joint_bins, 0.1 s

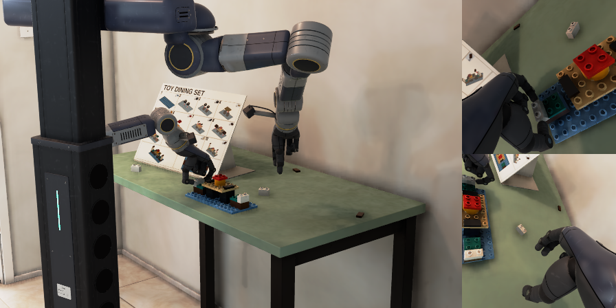R joints 81 93 -124 114 75 -21 5, 397 -273 891, 0 0 -100, 84 54 0, 62, tips 15 8 125, 23 86 125, 6 84 125, -10 40 66, -21 39 59. L joints -9 -1 -25 101 -11 -65 18, 401 11 790, -2 0 -100, -96 30 2, 22, tips 17 -21 106, 17 -71 108, 7 -45 63, -10 -43 56, -22 -42 51. Torso joints 607. Base. Camera -1294 -1235 1413, 81 54 -24, 55 -83 -1

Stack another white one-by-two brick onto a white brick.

125 119 134 129 109 117 146 110 128 130 128 128 124 128 128 125 128 128 128 128 128 128 128 128 129 128 132 129 123 128 67 128 128 128 128 128 128 128 128 129 128 127 127 128 127 127 128 128 128 128
